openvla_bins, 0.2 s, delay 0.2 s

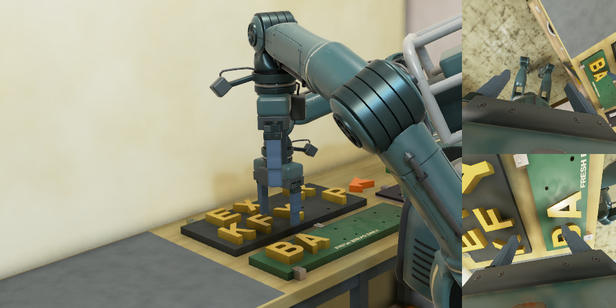R 106 132 1520, 5 96 26, 65 17 -74, 87. L 74 20 1082, 5 96 26, 14 -27 95, 110. Base. Camera 604, -5 -96 -26

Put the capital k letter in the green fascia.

97 130 139 128 128 128 201 128 128 128 128 128 128 255 128 128 128
